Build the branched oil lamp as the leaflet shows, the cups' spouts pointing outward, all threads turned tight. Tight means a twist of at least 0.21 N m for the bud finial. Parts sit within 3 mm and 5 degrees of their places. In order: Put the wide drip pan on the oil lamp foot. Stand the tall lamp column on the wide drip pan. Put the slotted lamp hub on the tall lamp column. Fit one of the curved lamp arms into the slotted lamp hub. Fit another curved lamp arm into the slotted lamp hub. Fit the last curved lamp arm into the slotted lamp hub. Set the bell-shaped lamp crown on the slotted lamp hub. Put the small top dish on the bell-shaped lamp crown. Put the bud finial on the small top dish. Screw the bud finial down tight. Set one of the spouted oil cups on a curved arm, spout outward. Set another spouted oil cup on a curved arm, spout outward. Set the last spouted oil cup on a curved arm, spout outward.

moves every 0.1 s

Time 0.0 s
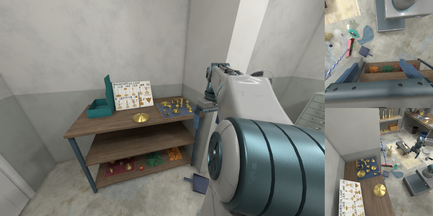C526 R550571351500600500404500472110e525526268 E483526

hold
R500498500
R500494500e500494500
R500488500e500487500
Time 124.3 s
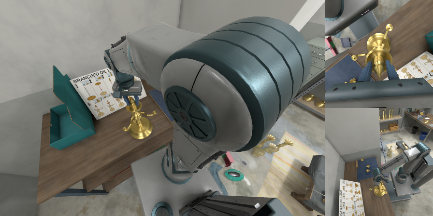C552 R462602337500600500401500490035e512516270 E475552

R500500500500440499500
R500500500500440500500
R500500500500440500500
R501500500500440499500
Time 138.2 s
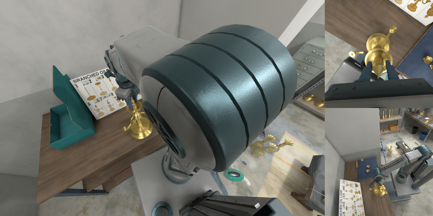C552 R462603337501600500536500593035e507517266 E475552

R500500500500446500500
R500500500500445500500
R500500500500445500500
R500500500500445500500
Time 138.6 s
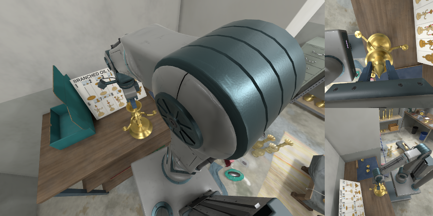C552 R462603337500600500449500586035e510516268 E475552

R500500500500445500500
R500500500500445499500
R500500500500445499500
R500500500500445500500
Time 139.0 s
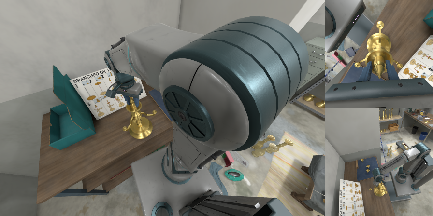C552 R462603337500600500403500522035e511516270 E475552

R501500500500445500500
R501500500500445499500
R500500500500445499500
R500500500500445500500
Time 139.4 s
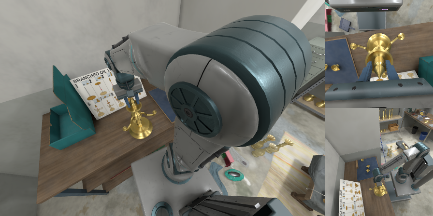C552 R462603337500600500417500444035e513516271 E475552

R500500500500445500500
R500500500500445499500
R500499500500453499500
R500499500500463500500
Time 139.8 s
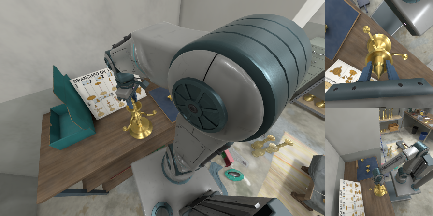C552 R462603337500600500479500402035e514516271 E475552

R500500500500478500500
hold
R500500500
hold
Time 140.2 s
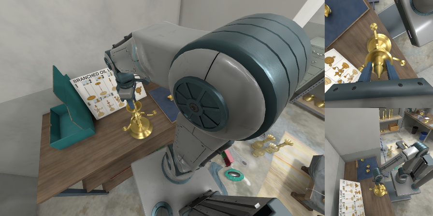C552 R462603337500600500499500400035e514516272 E475552

R500500500500500500465
R500500500
hold
hold
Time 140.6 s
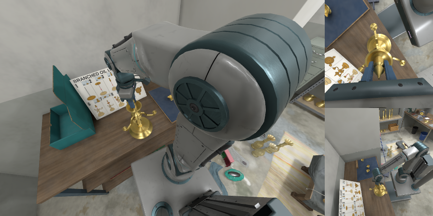C552 R462603337500600500499500400027e514516272 E475552

R500500499500502500500
R500500499500512500500
R500500499500526500500
R500500500500540500500e496500496
